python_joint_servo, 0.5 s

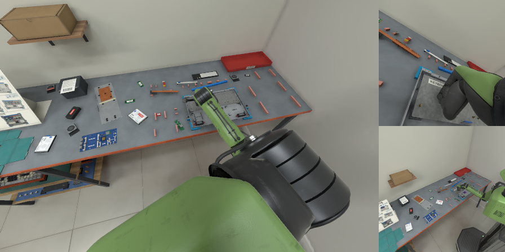R joints 8 26 104 -77 40, 527 -356 20, 9 -5 -99, 81 -57 11, 0, tips 21 44 80, 17 46 124, 6 43 74, -10 40 66. Torso joints 683. Base. Camera 104 -35 622, 44 -27 -86, -53 -85 0
arm.servo_j([0.141, 0.447, 1.813, -1.342, 0.698])
arm.gripper.move(0.000)
arm.move_thumb(0.021, 0.044, 0.080)
arm.move_index(0.017, 0.046, 0.124)
arm.move_middle(0.006, 0.043, 0.074)
arm.move_ring(-0.010, 0.040, 0.066)
torso.move(0.683)
base.move(0.000, 0.000, 0.000)

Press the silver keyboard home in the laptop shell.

arm.servo_j([0.141, 0.445, 1.799, -1.344, 0.694])
arm.move_index(0.017, 0.049, 0.125)
arm.move_middle(0.007, 0.043, 0.074)
torso.move(0.727)
